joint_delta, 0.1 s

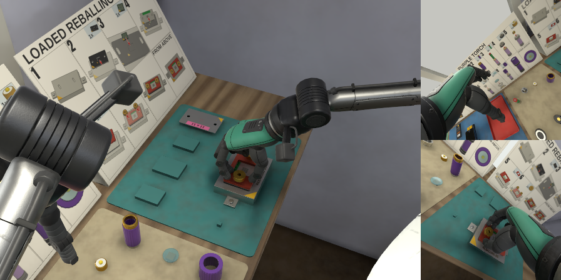R joints 96 99 -99 125 68 -46 25, 437 -367 871, -1 -1 -100, 99 16 -1, 32, tips 15 23 124, 24 70 125, 6 70 126, -10 41 66, -21 39 59. L joints 108 28 -73 102 67 -98 68, 521 26 1103, 0 0 -100, -100 0 0, 96, tips 15 12 123, 21 -106 124, 4 -106 125, -13 -107 122, -28 -104 102. Torso joints 216. Base. Camera 219 187 1508, 34 -65 -68, -87 -48 3

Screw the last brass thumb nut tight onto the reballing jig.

R516491494421767521093501t500500501i500500500m500500500r500500500l501500500 L502500501500501498500500 T499 B500500500
